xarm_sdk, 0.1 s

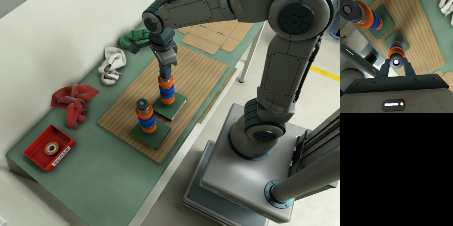R 422 -41 1067, 0 0 -100, 79 -61 0, 37. Base. Camera 142 404 1693, 26 -42 -87, -89 -44 -6
arm.set_servo_cartesian([421.7, -41.4, 1066.7, -179.8, 0.1, 52.2])
arm.set_gripper_position(286)
base.move(0.0, 0.0, 0.0)

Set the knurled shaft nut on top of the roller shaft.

arm.set_servo_cartesian([422.8, -40.4, 1065.7, -179.8, 0.1, 21.2])
arm.set_gripper_position(209)
base.move(0.1, 0.0, 0.0)
